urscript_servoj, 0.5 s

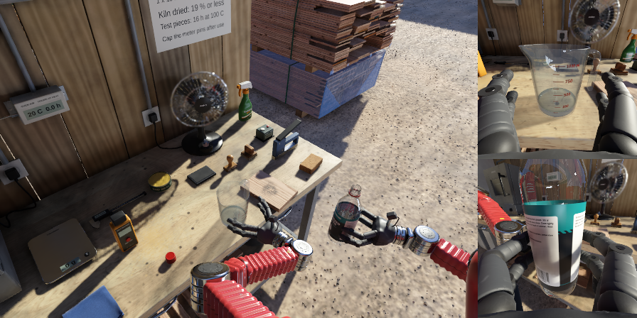R joints 39 32 -56 87 142 -33 -4, 546 21 1024, 26 97 -1, 97 -26 -1, 65, tips 18 -42 147, 18 39 146, -18 39 146, -18 -42 146. L joints 52 37 -87 92 -28 -105 -161, 600 350 990, 69 72 -1, 72 -69 0, 126, tips 18 74 147, 18 -74 147, -18 -74 147, -18 74 147. Torso joints 533. Camera -101 345 1822, 77 3 -64, 5 -100 0
servoj([0.6729, 0.5621, -0.9825, 1.5181, 2.4721, -0.5685, -0.0756]) # right
rq_move(123) # right
set_thumb([0.018, -0.042, 0.147]) # right
set_index([0.018, 0.039, 0.146]) # right
set_middle([-0.018, 0.039, 0.146]) # right
set_ring([-0.018, -0.042, 0.146]) # right
servoj([0.9061, 0.6410, -1.5149, 1.6008, -0.4811, -1.8307, -2.8065]) # left
rq_move(0) # left
set_thumb([0.018, 0.074, 0.147]) # left
set_index([0.018, -0.074, 0.147]) # left
set_middle([-0.018, -0.074, 0.147]) # left
set_ring([-0.018, 0.074, 0.147]) # left
set_torso([0.533])

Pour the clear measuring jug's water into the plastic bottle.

rq_move(154) # right
set_thumb([0.018, -0.030, 0.145]) # right
set_index([0.018, 0.015, 0.141]) # right
set_middle([-0.018, 0.014, 0.141]) # right
set_ring([-0.018, -0.015, 0.141]) # right
servoj([0.9280, 0.6477, -1.5003, 1.4415, -0.4669, -1.6738, -2.7570]) # left
